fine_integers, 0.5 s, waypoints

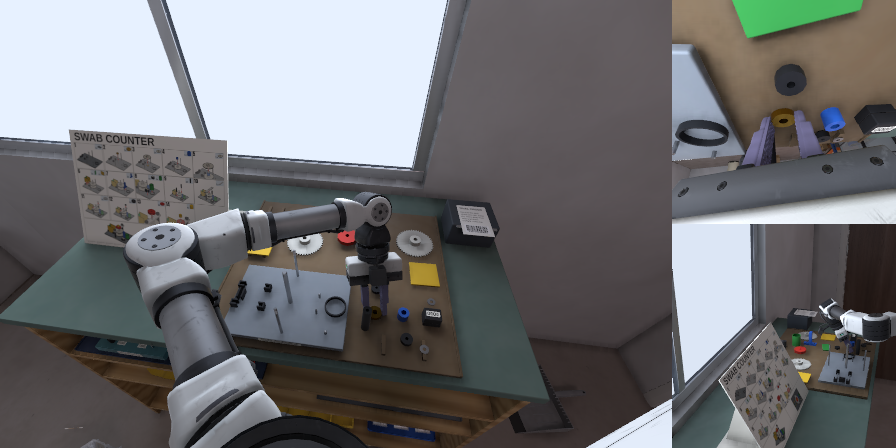R 530 -223 24, -48 10 -87, -21 -98 0, 27. Base. Head -20 43. Camera 248 -28 595, 68 -25 -69, -34 -94 0
53032,-22252,2352,-29699,3140,7877,2705,0,0,0,-3495,7579

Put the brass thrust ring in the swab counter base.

52960,-22190,6784,-29704,3138,7873,1,-8,-5,0,-3518,7575
